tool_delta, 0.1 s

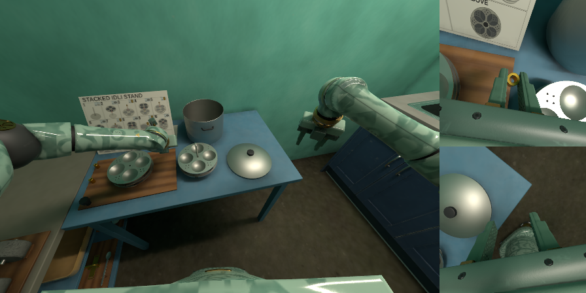R 318 381 367, 10 98 14, 88 -2 -48, 50. L -247 506 485, -13 76 63, 98 0 20, 16. Base. Head -2 47. Camera 624, 0 73 68, 100 0 0

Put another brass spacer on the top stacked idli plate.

R500500500 L486528458490500512484 B500500500
